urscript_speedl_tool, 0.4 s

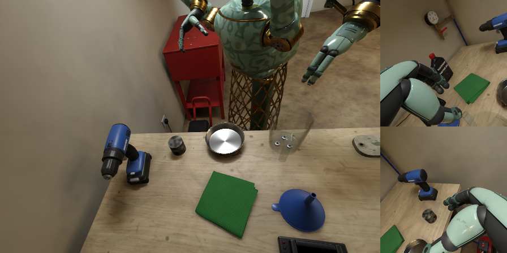R -51 274 625, 17 48 -86, -94 35 1, 81, tips 13 -10 103, 18 89 104, 3 90 105. L 228 299 363, -35 94 1, 61 23 76, 36, tips 13 -15 105, 18 -64 105, 4 -64 105. Camera 603, -17 75 64, 97 22 0

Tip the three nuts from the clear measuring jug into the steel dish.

speedl(in_tool([0.000, 0.000, 0.000, 0.00, 0.00, 0.00]), a=5) # right
rq_move(0) # right
set_thumb([0.000, 0.000, 0.000]) # right
set_index([0.000, 0.000, 0.000]) # right
set_middle([0.000, 0.000, 0.000]) # right
speedl(in_tool([0.021, -0.019, 0.104, -0.34, -0.16, 0.60]), a=5) # left
rq_move(143) # left
set_thumb([0.000, 0.000, 0.000]) # left
set_index([0.000, 0.000, 0.000]) # left
set_middle([0.000, 0.000, 0.000]) # left
